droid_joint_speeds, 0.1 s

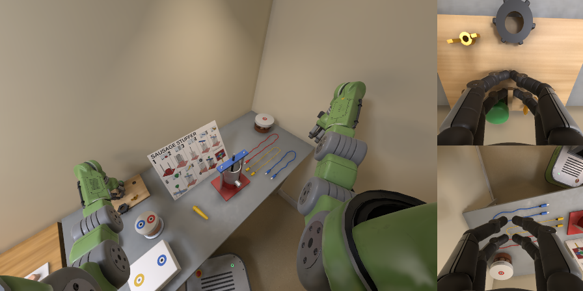R joints 42 57 28 19 132 132 -19, 540 -612 279, 0 0 -100, -32 95 0, 6, tips 18 -11 146, 18 11 147, -18 11 146, -18 -11 146. L joints 31 29 19 39 147 106 54, 543 471 29, 0 0 -100, -48 88 0, 0, tips 19 6 147, 18 -8 147, -18 -11 146, -18 14 147. Torso joints 835. Base. Camera 112 -16 820, 65 -12 -75, -18 -98 0

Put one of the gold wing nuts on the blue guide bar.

[0.00, -0.01, 0.01, 0.00, 0.00, 0.00, -0.01, 0.95, 0.000, 0.000, 0.000, 0.000, 0.000, 0.000, 0.000, 0.000, 0.000, 0.000, 0.000, 0.000, 0.00, -0.02, 0.01, 0.01, -0.01, 0.01, -0.01, 1.00, 0.000, -0.134, -0.091, 0.000, 0.187, -0.145, 0.000, 0.178, -0.137, 0.000, -0.187, -0.136, 0.000, 0.000, 0.000, 0.00]
